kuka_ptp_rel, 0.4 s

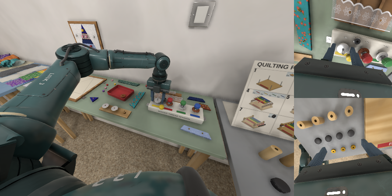R joints 25 115 -22 112 112 -86 11, 314 -475 141, 0 0 -100, 0 -100 0, 110. L joints 101 28 -103 85 101 -83 56, 513 120 55, -1 0 -100, 1 -100 0, 46. Torso joints 247. Base. Head 21 40. Camera 109 30 406, 72 27 -64, 35 -94 0

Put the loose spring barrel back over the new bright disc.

L: PTP_REL {A1 1.66, A2 -0.21, A3 1.13, A4 -0.30, A5 0.81, A6 -1.97, A7 0.04}
L: GRIP(26.8)
